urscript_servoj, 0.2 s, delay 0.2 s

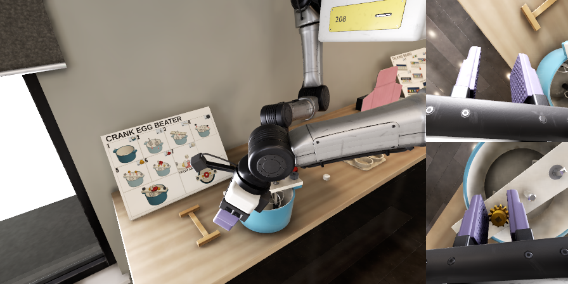R joints 0 -10 -22 99 4 -76 152, 432 25 148, 33 37 -87, 74 -67 0, 25. L joints 59 26 -77 65 -109 47 -12, 662 129 209, 33 -37 -87, -75 -67 0, 38. Torso joints 564. Base. Camera 837 458 555, -40 -81 -44, -87 49 -11
servoj([0.0060, -0.1798, -0.3825, 1.7248, 0.0731, -1.3314, 2.6597]) # right
rq_move(186) # right
servoj([1.0252, 0.4501, -1.3525, 1.1361, -1.8965, 0.8237, -0.2107]) # left
rq_move(152) # left
set_torso([0.564])
set_base([0.000, 0.000, 0.0000])

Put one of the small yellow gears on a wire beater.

servoj([0.0012, -0.1770, -0.3780, 1.6987, 0.0765, -1.3004, 2.6522]) # right
rq_move(255) # right
set_base([0.000, 0.000, -0.0001])
